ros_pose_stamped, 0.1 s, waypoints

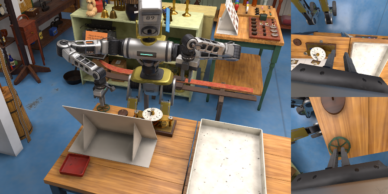R 325 -226 40, 0 0 -100, 100 -9 0, 11. L 330 250 273, 0 0 -100, 26 96 0, 28. Base. Camera 1556 278 1049, -79 -16 -59, -19 98 0
right_pose: {position: {x: 0.3252, y: -0.2258, z: 0.0402}, orientation: {x: -0.738, y: -0.675, z: -0.001, w: 0.001}}
right_gripper: {position: 0.0106}
left_pose: {position: {x: 0.3299, y: 0.2502, z: 0.2726}, orientation: {x: -0.133, y: -0.991, z: -0.001, w: 0.001}}
left_gripper: {position: 0.0276}
base: {forward: 0.0000, left: 0.0000, turn_left: 0.000}

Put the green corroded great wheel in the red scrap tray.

right_pose: {position: {x: 0.3253, y: -0.2249, z: 0.0770}, orientation: {x: -0.738, y: -0.675, z: -0.002, w: -0.002}}
right_gripper: {position: 0.0000}
left_pose: {position: {x: 0.3302, y: 0.2499, z: 0.2726}, orientation: {x: -0.133, y: -0.991, z: -0.001, w: -0.002}}
base: {forward: -0.0001, left: 0.0000, turn_left: 0.000}
